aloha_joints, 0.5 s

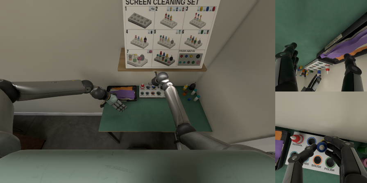R joints 22 2 -10 79 -14 -69 99, 702 -146 106, 51 8 -86, 25 -97 5, 25, tips 0 -20 145, 23 17 146, 0 23 147, -23 17 146. L joints 76 49 -112 104 -32 -11 -13, 517 150 94, 23 -39 -89, 85 52 -1, 126, tips 0 75 145, 23 -74 147, 0 -74 147, -23 -74 147. Torso joints 868. Base. Head 0 54. Camera 128 1 784, 58 0 -81, 0 -100 0
[1.332, 0.855, -1.957, 1.809, -0.567, -0.194, -0.227, 1.00, 0.000, 0.075, 0.145, 0.023, -0.074, 0.147, 0.000, -0.074, 0.147, -0.023, -0.074, 0.147, 0.389, 0.027, -0.167, 1.379, -0.242, -1.204, 1.727, 0.20, 0.000, -0.020, 0.145, 0.023, 0.017, 0.146, 0.000, 0.023, 0.147, -0.023, 0.017, 0.146, 0.868, 0.000, 0.000, 0.000, 0.001, 0.948]

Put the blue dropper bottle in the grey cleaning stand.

[1.334, 0.856, -1.957, 1.812, -0.568, -0.195, -0.226, 1.00, 0.000, 0.075, 0.145, 0.023, -0.074, 0.147, 0.000, -0.073, 0.147, -0.023, -0.074, 0.147, 0.459, -0.013, -0.182, 1.233, -0.350, -1.129, 1.672, 0.09, 0.000, -0.017, 0.144, 0.023, 0.018, 0.146, 0.000, 0.017, 0.146, -0.023, 0.019, 0.146, 0.867, 0.000, 0.000, 0.000, 0.001, 0.948]
